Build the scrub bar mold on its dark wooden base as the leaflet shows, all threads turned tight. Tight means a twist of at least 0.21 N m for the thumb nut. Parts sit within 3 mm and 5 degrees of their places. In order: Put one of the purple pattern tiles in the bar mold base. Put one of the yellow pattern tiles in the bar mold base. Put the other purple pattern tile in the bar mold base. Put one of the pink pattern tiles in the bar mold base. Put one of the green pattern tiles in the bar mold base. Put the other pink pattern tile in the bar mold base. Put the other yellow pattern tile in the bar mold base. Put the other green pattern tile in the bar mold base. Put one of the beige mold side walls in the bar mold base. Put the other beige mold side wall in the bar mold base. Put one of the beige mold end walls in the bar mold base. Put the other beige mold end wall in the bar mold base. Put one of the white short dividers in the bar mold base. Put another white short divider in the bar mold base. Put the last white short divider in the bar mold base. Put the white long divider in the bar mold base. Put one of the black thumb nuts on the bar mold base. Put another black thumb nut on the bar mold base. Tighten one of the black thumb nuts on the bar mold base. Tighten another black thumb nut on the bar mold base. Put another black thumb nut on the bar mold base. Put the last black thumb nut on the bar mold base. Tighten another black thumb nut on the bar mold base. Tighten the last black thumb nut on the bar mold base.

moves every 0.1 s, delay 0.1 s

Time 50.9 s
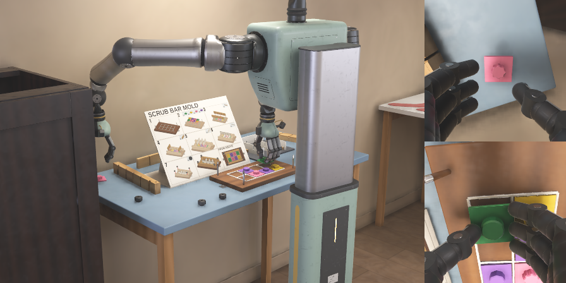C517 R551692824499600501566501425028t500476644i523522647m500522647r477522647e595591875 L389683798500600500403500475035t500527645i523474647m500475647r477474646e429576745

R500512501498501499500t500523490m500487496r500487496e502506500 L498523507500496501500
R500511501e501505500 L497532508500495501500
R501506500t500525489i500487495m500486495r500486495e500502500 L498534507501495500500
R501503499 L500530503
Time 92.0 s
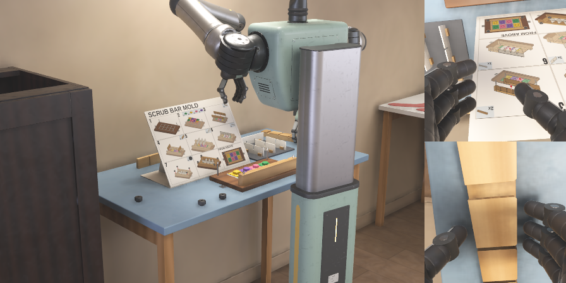C517 R605702919500600500438500421059t500460645i523538646m500538647r477537647e645585873 L517639852500600500415500447040t500530645i523472647m500472647r477472647e473541797

Rt500503500i500497500m500497500r500496500
R500499498t500507500i500493500m500493500r500493500
Rt500510500i500490500m500490500r500490500
Rt500512500i500489500m500489500r500489500
Rt500507499i500497500m500496499r500496499
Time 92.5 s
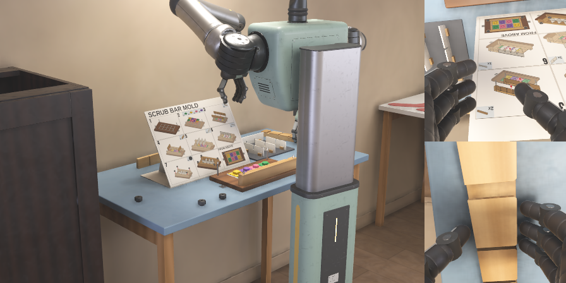C517 R605702919500600500438500421048t500466645i523532646m500532647r477532647e645585873 L517639852500600500415500447040t500530645i523472647m500472647r477472647e473541797

Rt500518495i500492498m500491498r500490497
Rt500527489i500487496m500486496r500485495
Rt500529488i500485496m500484496r500483495
R500496499t500530488i500483496m500482495r500481495
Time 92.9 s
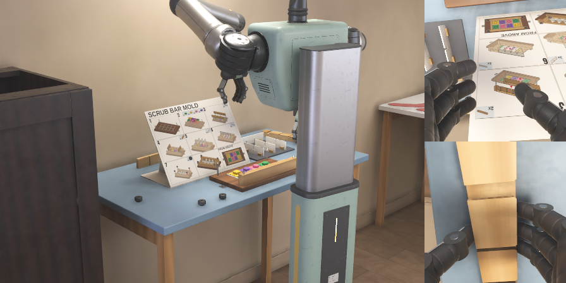C517 R605702919500600500438500421036t500473644i523527646m500527646r477527646e645585873 L517639852500600500415500447040t500530645i523472647m500472647r477472647e473541797

R500492499t500529488
R499489498
R499489498t500528489i500484496r500482495
R500489499i500485496m500484496
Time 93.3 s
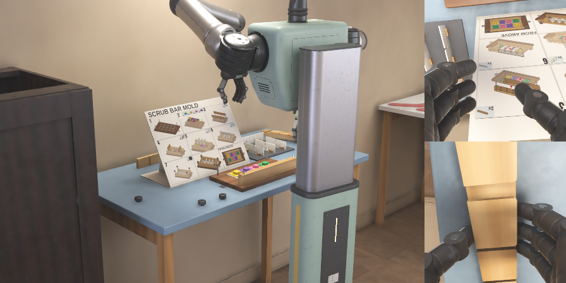C517 R605699919500600500438500421035t500473644i523526646m500526646r477526647e645584873 L517639852500600500415500447040t500530645i523472647m500472647r477472647e473541797

R500488499t500527490r500483495
R500488499t500526490
R500489498
R500489498i500486496
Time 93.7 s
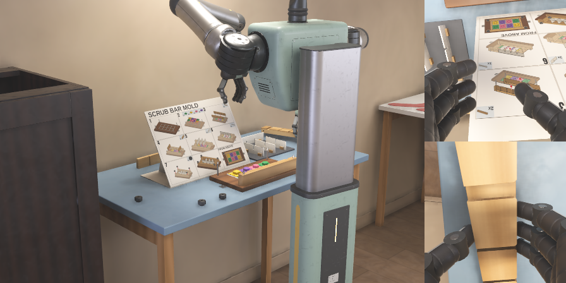C517 R605695919500600500438500422036t500473644i523526646m500526646r477526647e647582873 L517639852500600500415500447040t500530645i523472647m500472647r477472647e473541797

R499489498t500525491m500485496
R499491499
R500495499
hold
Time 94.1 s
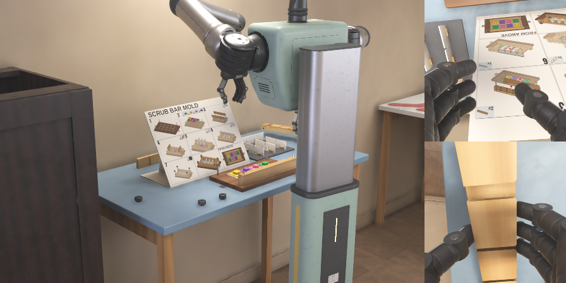C517 R605692919500600500438500421036t500473644i523526646m500526646r477526647e648581872 L517639852500600500415500447040t500530645i523472647m500472647r477472647e473541797

hold
R500498498i500487497m500486496r500485495
R500492498
R500481498
R499469498
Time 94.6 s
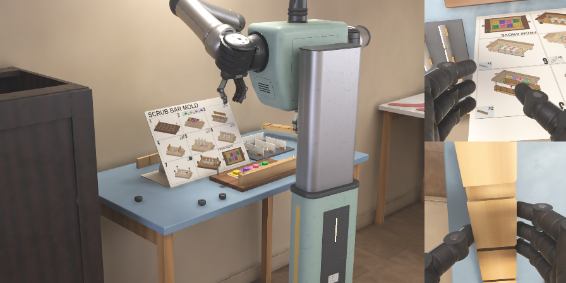C517 R605690919500600499438500422036t500473644i523526646m500526646r477526647e648580872 L517639852500600500415500447040t500530645i523472647m500472647r477472647e473541797

R499459497501501500500
R497451492501504500500e509480495
R494445485500506501500e511477494
R489447475500508501500e509477494
